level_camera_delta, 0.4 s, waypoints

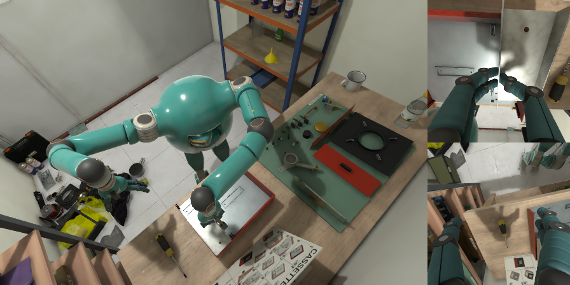R -425 756 275, -1 100 0, 86 1 51, 126, tips 0 -75 146, 12 74 147, -12 74 147. L -116 859 215, 0 100 1, -75 0 -66, 0, tips 0 6 144, 12 -6 146, -12 -6 146. Base. Camera 972, -11 83 54, 99 13 0

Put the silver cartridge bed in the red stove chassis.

R500500500 L505531500499499498501t500466474i500529482m500529482 B500500500
